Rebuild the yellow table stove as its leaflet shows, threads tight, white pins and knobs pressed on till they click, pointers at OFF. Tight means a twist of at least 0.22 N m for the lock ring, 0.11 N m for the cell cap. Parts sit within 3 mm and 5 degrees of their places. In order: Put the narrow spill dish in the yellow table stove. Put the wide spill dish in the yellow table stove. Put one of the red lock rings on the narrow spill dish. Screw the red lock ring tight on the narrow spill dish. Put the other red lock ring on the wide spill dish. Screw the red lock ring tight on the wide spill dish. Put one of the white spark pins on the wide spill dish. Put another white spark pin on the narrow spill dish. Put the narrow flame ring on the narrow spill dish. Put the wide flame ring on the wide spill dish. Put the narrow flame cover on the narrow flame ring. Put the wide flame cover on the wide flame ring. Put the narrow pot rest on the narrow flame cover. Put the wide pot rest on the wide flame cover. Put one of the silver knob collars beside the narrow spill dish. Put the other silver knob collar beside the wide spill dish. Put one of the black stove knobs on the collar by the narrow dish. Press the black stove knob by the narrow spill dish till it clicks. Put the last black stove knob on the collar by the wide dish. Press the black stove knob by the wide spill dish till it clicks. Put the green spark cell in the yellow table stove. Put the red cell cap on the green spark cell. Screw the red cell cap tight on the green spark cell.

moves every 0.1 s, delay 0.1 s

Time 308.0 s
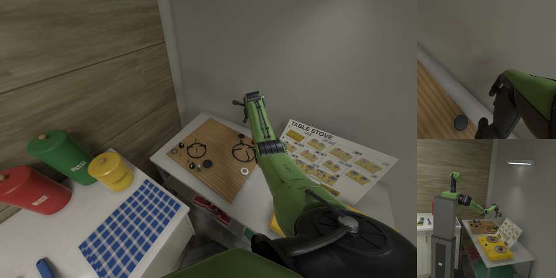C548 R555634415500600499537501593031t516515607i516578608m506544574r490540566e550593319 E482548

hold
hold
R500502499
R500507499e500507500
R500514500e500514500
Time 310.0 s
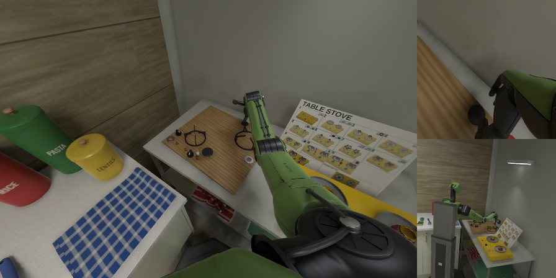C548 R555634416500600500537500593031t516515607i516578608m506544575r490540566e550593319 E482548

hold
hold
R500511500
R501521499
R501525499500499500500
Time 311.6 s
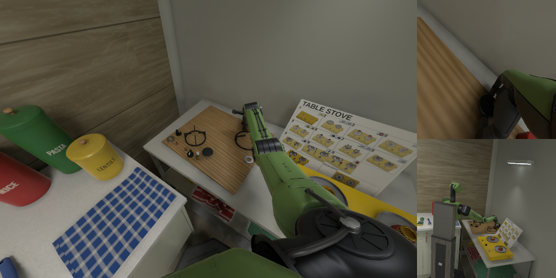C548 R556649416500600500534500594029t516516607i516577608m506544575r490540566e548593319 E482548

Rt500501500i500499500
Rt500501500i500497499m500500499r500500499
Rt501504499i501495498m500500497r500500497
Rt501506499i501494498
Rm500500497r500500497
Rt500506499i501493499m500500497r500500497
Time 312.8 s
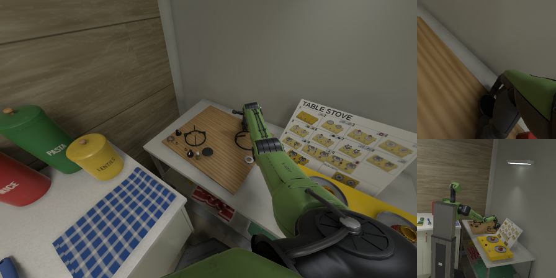C548 R556649416500600500534500594025t516519606i516574607m506544567r490540559e548593320 E482548

R500500500m500500497r500501498
R500495500e500495500
R500488500e500487500
R499479500m500501499r500501499e500480500
R499473499e500478500
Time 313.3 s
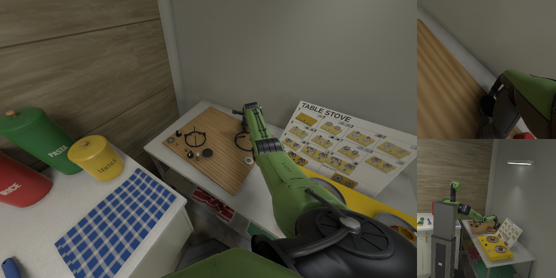C548 R556650416500600500534500594025t516519607i516574607m506544563r490542556e548594319 E482548

R500471499e501478499
R500473500e501477500
R500476500e500477500
R500476500e500477500
R500476500e500477500
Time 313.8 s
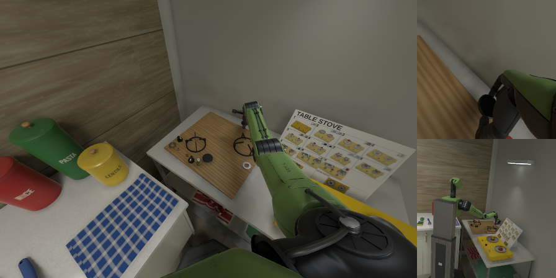C548 R556648416500600500534500594026t516519607i516574607m506545563r490543555e549595319 E482548

R500477500e500477500
R500477500e500478500
R500478500e500478500
R500478499e500478500
R500477499e500477500
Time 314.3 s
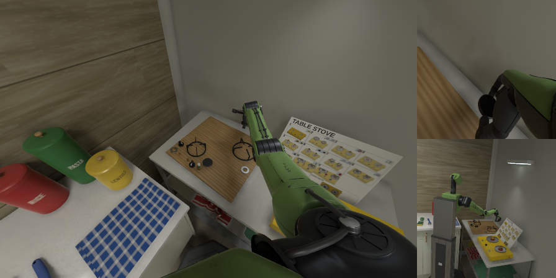C548 R556648416500600500534500594026t516519607i516574607m506545563r490543555e549594319 E482548

R500478499e500477500
R500482500e499476501
R499488500e499482501
hold
hold
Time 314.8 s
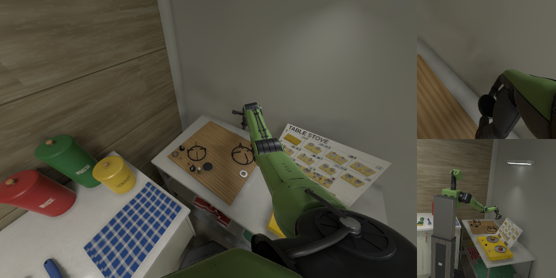C548 R556650416500600500534500594026t516519607i516574607m506545563r490543555e548594319 E482548

hold
hold
hold
R498499497
R495500493
R492502489
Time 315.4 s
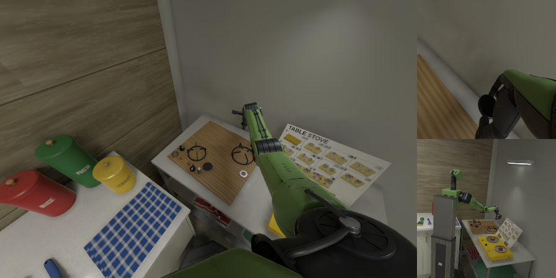C548 R556650416500600500534500594026t516519607i516574607m506545563r490543555e548594319 E482548

R490502487
R488503484
R485503482500499500500
R483504480500498500500
R481504478500497500500
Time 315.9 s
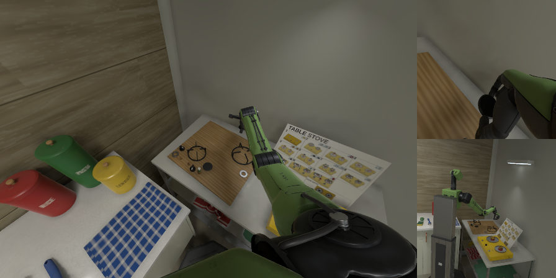C548 R550651408500600500534500594026t516519607i516574607m506545563r490543555e550604311 E482548

R479505474500496500500
R477506471499495500500
R475507468499494500500
R473507467500492500500
R470507464500491500500
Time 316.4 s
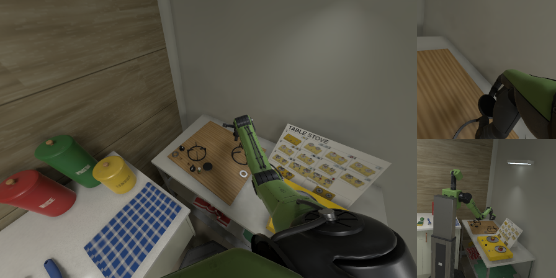C548 R540654394500600500527500596026t516519607i516574607m506545563r490543555e550616299 E482548

R469507462500490500500
R468508461499489500500
R470508464499489500500
R475506470499490500500
R481505478500492500500
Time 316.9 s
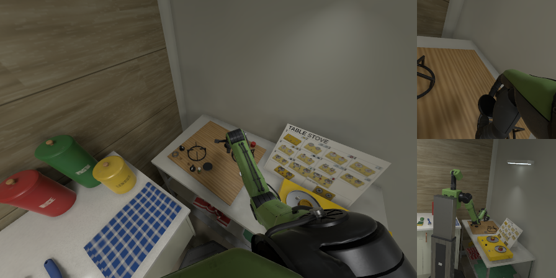C548 R527657377500600500510500599026t516519607i516574607m506545563r490543555e547626283 E482548

R489503488
hold
Rt502506499
hold
hold
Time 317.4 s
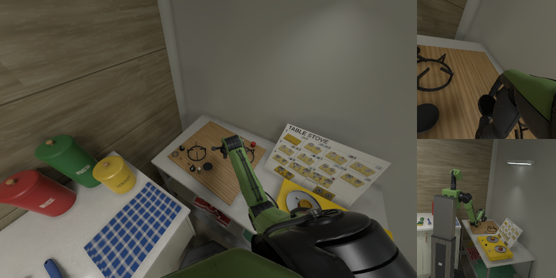C548 R520659369500600500501500600026t516519607i516574607m506545563r490543555e546629278 E482548

R499499500500500500500
hold
R498499500
hold
R499500500
hold
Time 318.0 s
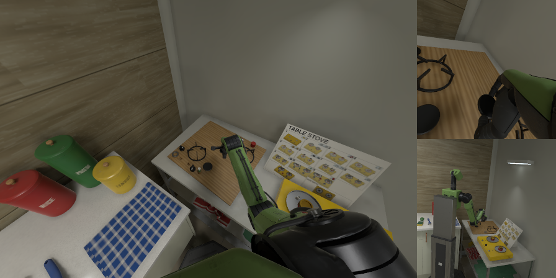C548 R520659369500600500501500600026t518519607i517574607m506545563r490543555e545629278 E482548

R500500500500500500500t499506498
B500500498
B500500493
B500500483
B500500473
R501499499 B500500464
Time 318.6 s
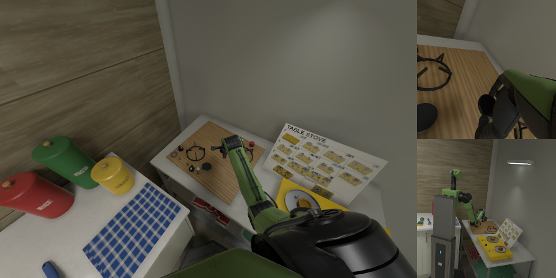C548 R520659369500600500501500600025t517519607i516575608m506545563r490543555e545629278 E482548

B500500456
R501500499 B500500448
B500500440
B500500434
R501499500 B500500429
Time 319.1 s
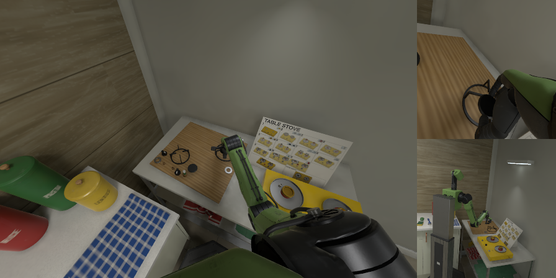C548 R520659369500600500501500600025t517519606i516575608m506545563r490543555e546629278 E482548

B500500424
R501499500500500500500 B500500420
B500500417
B500500415
B500500413
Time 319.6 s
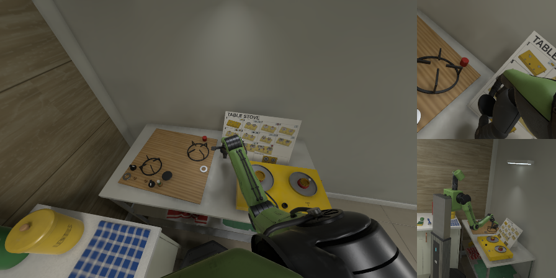C548 R520659369500600500501500600025t517519606i516575608m506545563r490543555e546629278 E482548

B500500413
B500500414
B500500416
B500500419
B500500423
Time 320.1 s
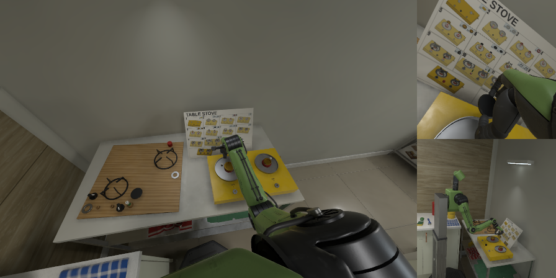C548 R520659369500600500501500600025t517519606i516575608m506545563r490543555e547629277 E482548

B500500429
B500500434
B500500441
R499499500 B500500448
B500500456
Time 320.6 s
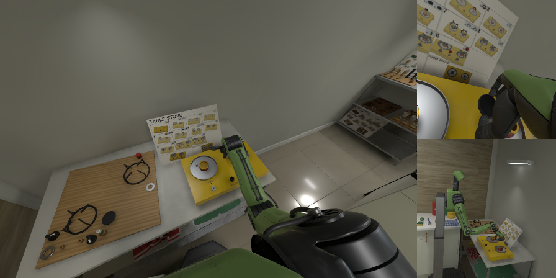C548 R520659369500600500501500600025t517519606i516575608m506545563r490543555e546629278 E482548

B500500464
B500500473
R499500500 B500500482
hold
hold
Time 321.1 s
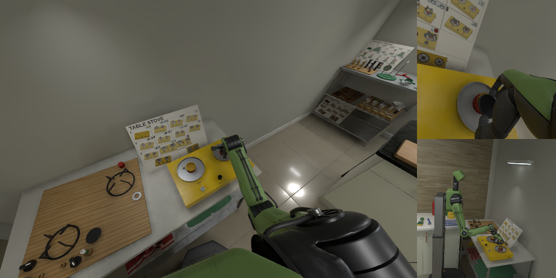C548 R520659369500600500501500600025t517519606i516575608m506545563r490543555e546629278 E482548

hold
R500501509 B500500500
R501502517500501500500
R502504520
R502507518
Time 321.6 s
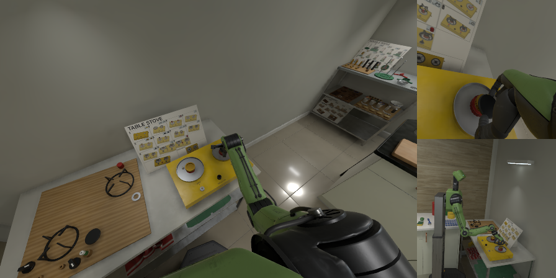C548 R520660373500600500502500600025t517519606i516575608m506545563r490543555e544628281 E482548

R501509512
R500510505t498505499
R500510501501499500500
R500508500
hold
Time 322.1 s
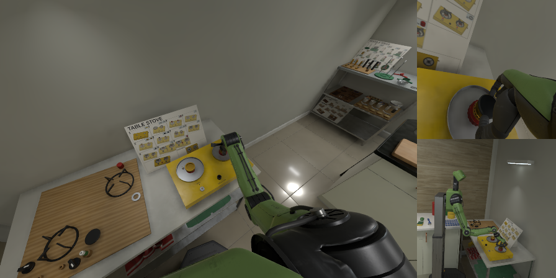C548 R520664378500600500502500600025t516519607i516575608m506545563r490543555e543626284 E482548

R500501500
hold
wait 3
R501500500t501506499
hold
R501500499
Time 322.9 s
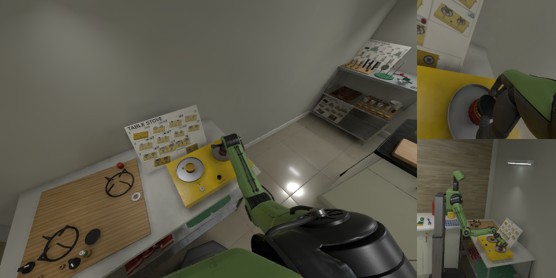C548 R520666378500600500501500600025t515519607i516574608m506545563r490543555e543626284 E482548

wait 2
R499500500
hold
R499501500
R499502500
R499503500
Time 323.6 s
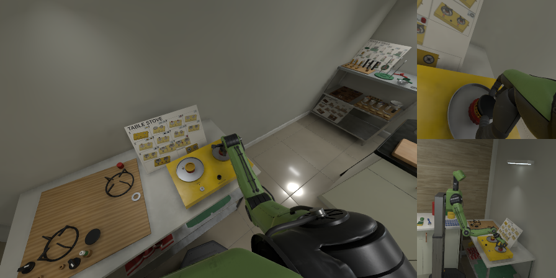C548 R521666378500600500501500600025t515519607i516574608m506545563r490543555e543626284 E482548

R500503500
R500502500
hold
hold
hold
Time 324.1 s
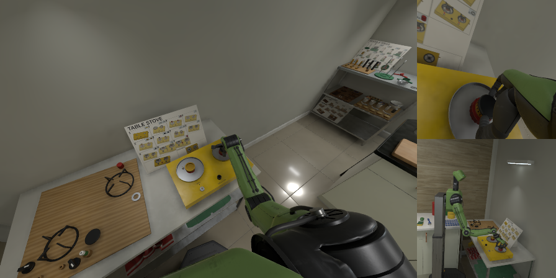C548 R521667378500600500501500600025t515519607i516574608m506545563r490543555e543626284 E482548

hold
R500501500t501503499i501497499
R500502500t499500500i500499500
Rt500498500i500501500
Rt499497501i499503500
R500499500t499497502
R500498500
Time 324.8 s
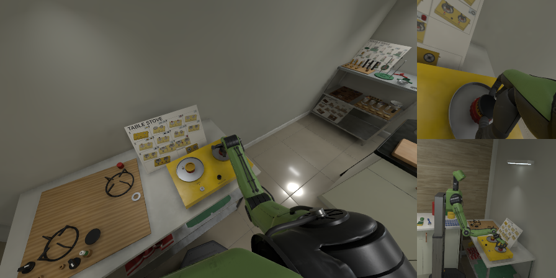C548 R521668378500600500501500600029t515517607i516577608m506545563r490543555e543626284 E482548

R499493500t500499500i500502500m500499502r500499502
R499488500m500499506r500499505
R500483500500501500500m500498507r500497506
R500480500m500499507r500498506
R500479500499501500500m500500506r500499505
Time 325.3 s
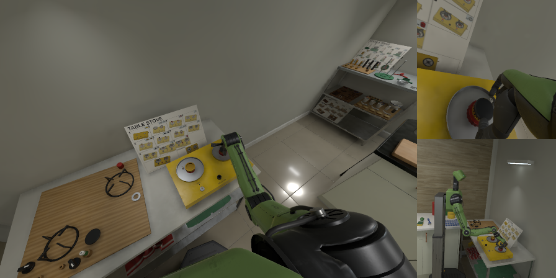C548 R521662378500600500502500600031t515515608i516579608m506543569r490540561e544626284 E482548

R500480500499501500500m500501504r500500504
R500487500500501500500
hold
Rr500500501
hold
Ri500500501
Rt501498504i499503506
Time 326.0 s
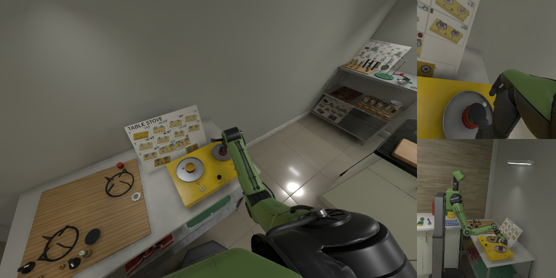C548 R521656378500600500504500600031t515515608i516579608m506544574r490540566e544625286 E482548

Rt502491512i498511514
Rt501482515i499520515
Rt499477511i500522509
Rt499482504i502513502
Rt500491501i501505500
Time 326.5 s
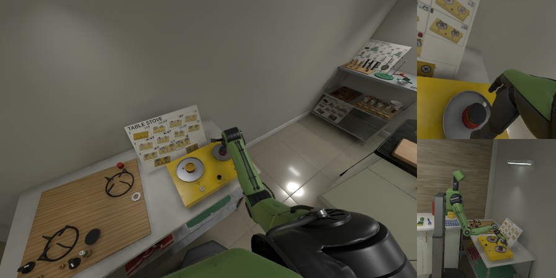C548 R521656378500600500503500600064t516494624i514603624m506544574r490540566e544625286 E482548

Rt499496499
Ri500501500
Rt499499500
hold
R499499499t500508501i500496501
R499499492500499500500t500514502i500489502
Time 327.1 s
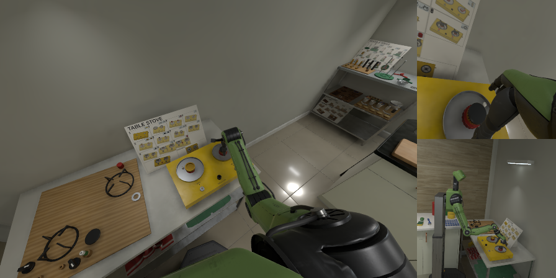C548 R521656378500600500503500600072t515488623i515606624m506544574r490540566e544625286 E482548

R498500486501499500500t500515501i500489501
R499500488
R499500495i500496500
Rt500513499i500480500
Rt500506498i500489500
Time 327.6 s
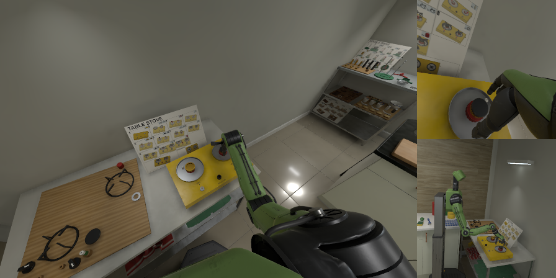C548 R520656374500600501502499600048t515505626i515593625m506544574r490540566e545627283 E482548

Rt500497499i500501499
Ri500510500
hold
hold
B500500502
B500500508
